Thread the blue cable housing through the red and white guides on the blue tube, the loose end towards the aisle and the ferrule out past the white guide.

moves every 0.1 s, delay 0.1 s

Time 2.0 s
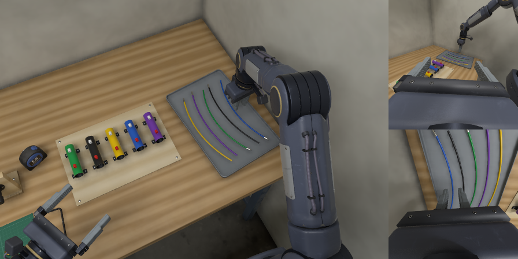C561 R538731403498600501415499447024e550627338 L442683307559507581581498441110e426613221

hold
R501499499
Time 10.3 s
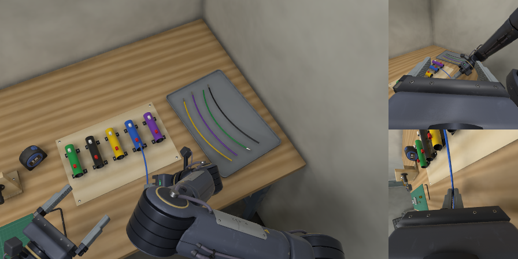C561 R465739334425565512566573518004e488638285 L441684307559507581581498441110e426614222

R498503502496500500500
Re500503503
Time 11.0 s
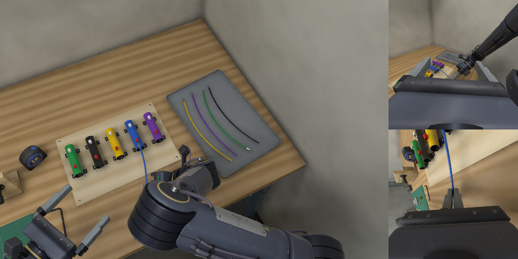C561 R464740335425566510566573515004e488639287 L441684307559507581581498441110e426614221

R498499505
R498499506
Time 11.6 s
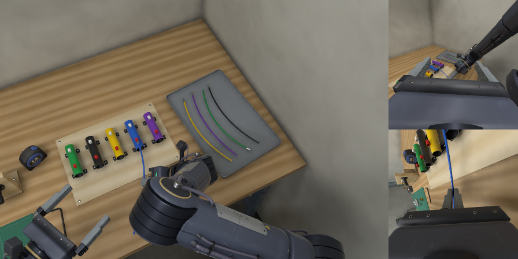C561 R462740339425566509566573515004e488639289 L441684307559507581581498441110e426614221

R497496515501497500500
R498497514500496500500
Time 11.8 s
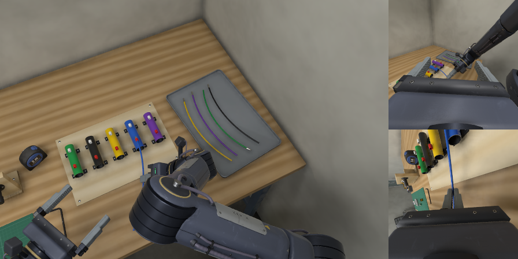C561 R462739342425566509566573517004e489639291 L441684307559507581581498441110e426614222

R499498514500496501500
R499498513500496501500e501506512
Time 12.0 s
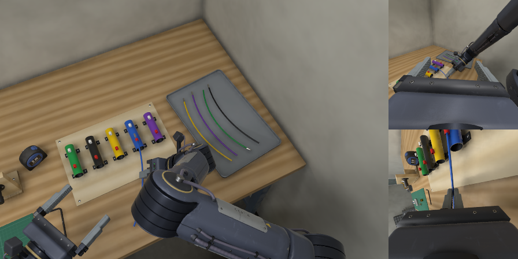C561 R461739345425566507566573519004e489640293 L441684307559507581581498441110e426614222

R500498510500497500500
R500498506500498500500
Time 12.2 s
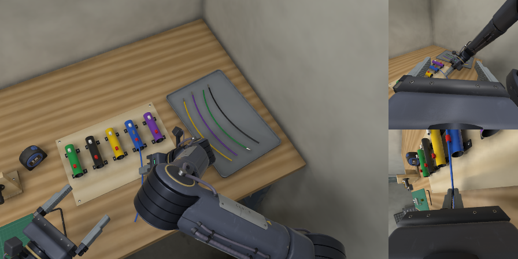C561 R461738348425565505565573521004e490641296 L441684307559507581581498441110e426614221

R501499503500499500500
hold
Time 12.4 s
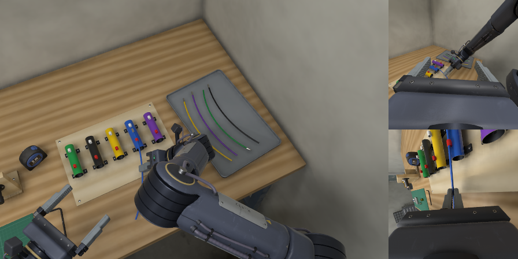C561 R460738349425566503565573522004e490641297 L441684307559507581581498441110e426614221

hold
hold
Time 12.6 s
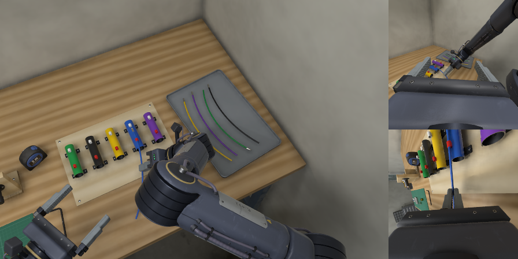C561 R460738350425566503565573522004e490641298 L441684307559507581581498441110e426614221

R501499501500499500500
R501499503500498500500
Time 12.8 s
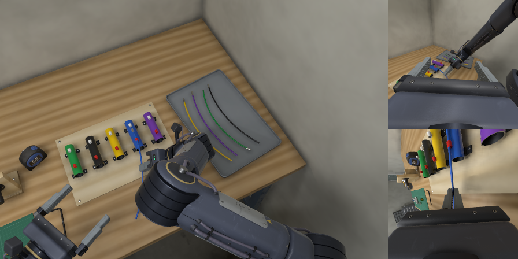C561 R460738350425566503565573522004e490641298 L441684307559507581581498441110e426614221

R501499505500498500500
R500499506500497500500
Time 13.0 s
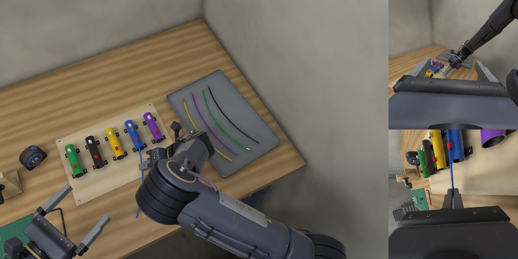C561 R460738351425566501564573523004e490642298 L441684307559507581581498441110e426614221

R500498508500497500500
R500499509500497500500
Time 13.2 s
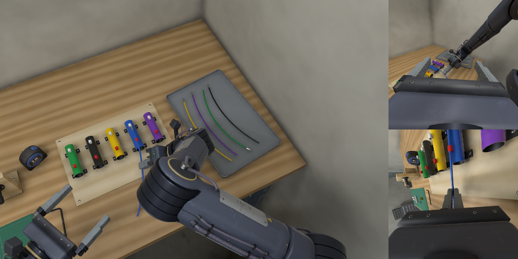C561 R460738352425566499564573525004e490642300 L441684307559507581581498441110e426614221

R499498512500497501500
R498498516500497501500
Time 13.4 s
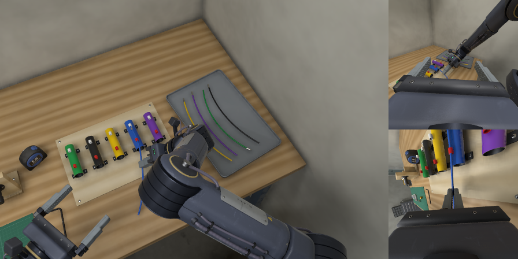C561 R460738353425566497563573526004e491643302 L441684307559507581581498441110e426614221

R497498517500496501500
R498498513500495500500e501509510
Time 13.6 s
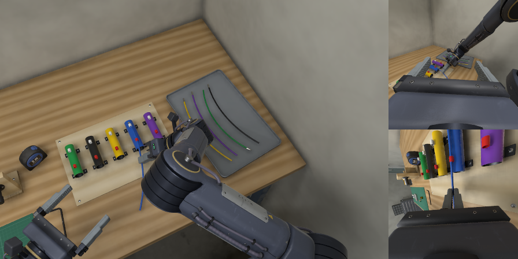C561 R459738357425566495562573527004e492644304 L441684307559507581581498441110e426614221

R498497512500495500500
R498498510499496500500
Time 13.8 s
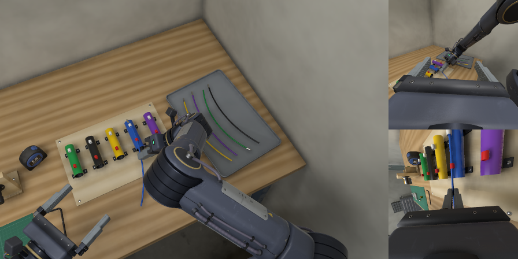C561 R459737360425566492561573530004e492645307 L441684307559507581581498441110e426614222

R499498509499497500500
R500498506500498500500
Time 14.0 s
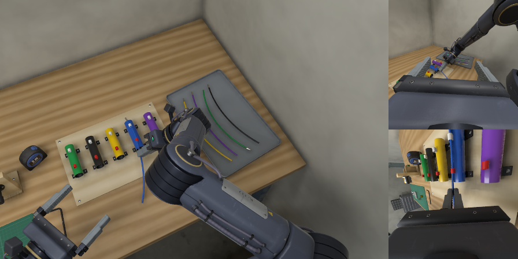C561 R458737362425566489561573531004e493647309 L441684307559507581581498441110e426613221

hold
R500499500
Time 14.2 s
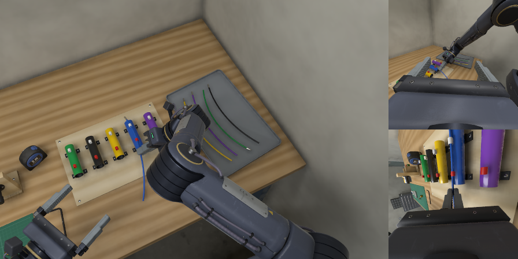C561 R458737363426566489560573531004e493647310 L441684307559507581581498441110e426613221

hold
hold
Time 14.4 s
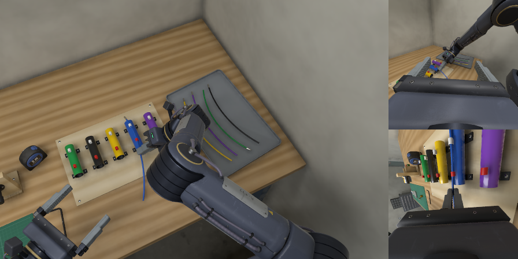C561 R458737363426566489560573531004e493647310 L441684307559507581581498441110e426613221

R501499499500499500512
hold
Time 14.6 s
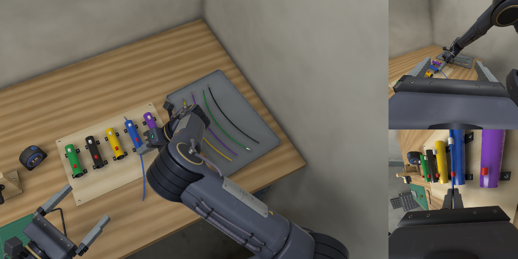C561 R458737363426566489560573531004e493647310 L441684307559507581581498441110e426613221

R501499500500500500500
hold
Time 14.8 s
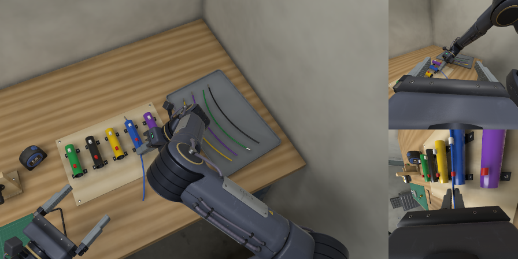C561 R458737363426566488560573532014e493648310 L441684307559507581581498441110e426613221

hold
R505495499
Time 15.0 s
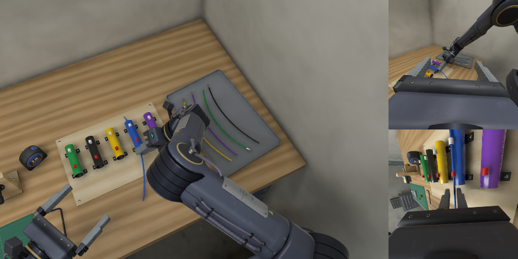C561 R458737363426566488560573532016e493647310 L441684307559507581581498441110e426613221

R511489499500500500524
R520479497
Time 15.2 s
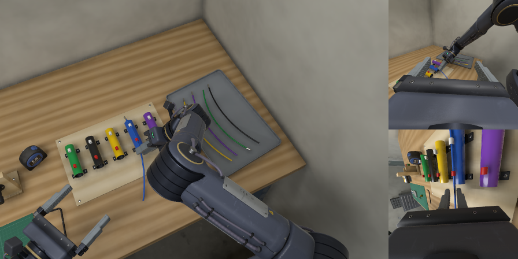C561 R459736363426566488560573532023e493647310 L441684307559507581581498441110e426614221

R527471494500500500533e508478495
R531461488e510470489
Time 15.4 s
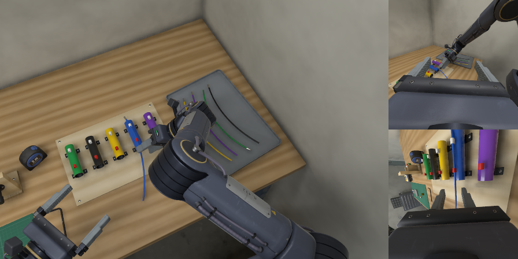C561 R463731362426566489560573532047e495644310 L441684307559507581581498441110e426614221

R531458481500500500532e511466483
R529459479e512466481
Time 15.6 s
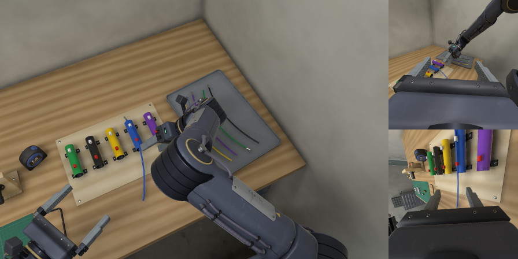C561 R470723360426566489560573532070e497637308 L441684307559507581581498441110e426614221

R525464480499499500533e512471482
R517474486
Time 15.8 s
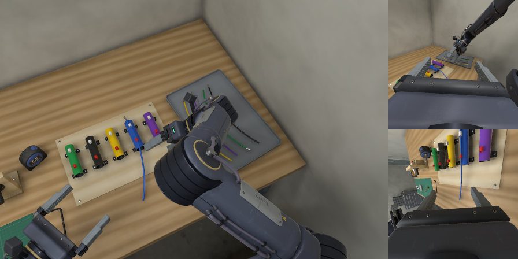C561 R476715355426566489560573531093e499630303 L441684307559507581581498441110e426613222

R511485491
R505493496500500500500
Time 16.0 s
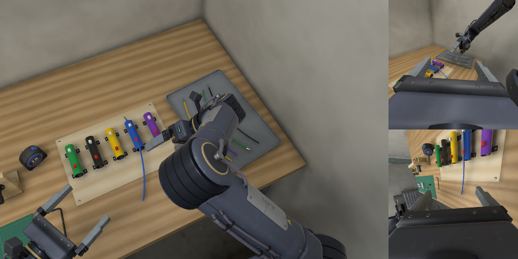C561 R478710353426566488560573531110e502625300 L441684307559507581581498441110e426614221

R502497498
R501499499
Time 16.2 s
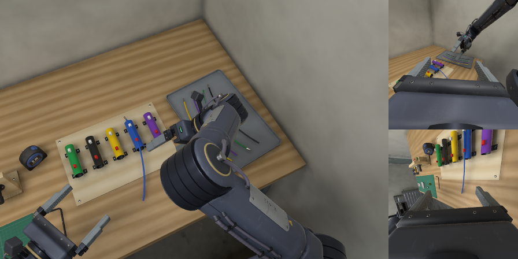C561 R479709352426566488560573531110e503623299 L441684307559507581581498441110e426614221

hold
hold
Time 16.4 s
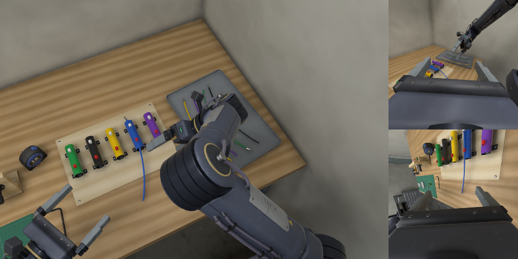C561 R479709352426566488560573531110e503623299 L441684307559507581581498441110e426614221

hold
hold
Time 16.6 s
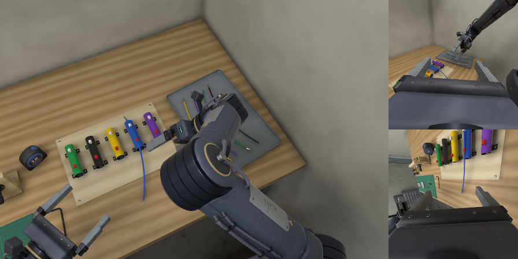C561 R479709352426566488560573531110e503623299 L441684307559507581581498441110e426614221

hold
hold
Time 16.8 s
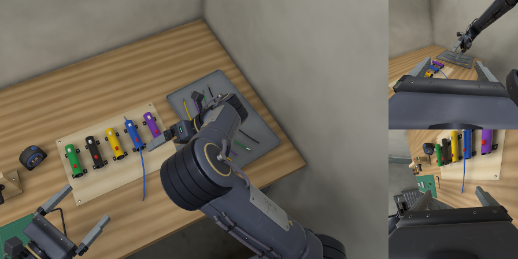C561 R479709352426566488560573531110e503623299 L441684307559507581581498441110e426614221

hold
hold
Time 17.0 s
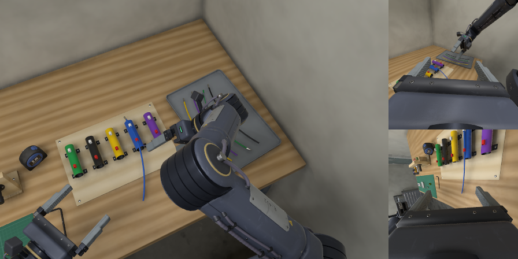C561 R479709352426566488560573531110e503623299 L441684307559507581581498441110e426614221

done
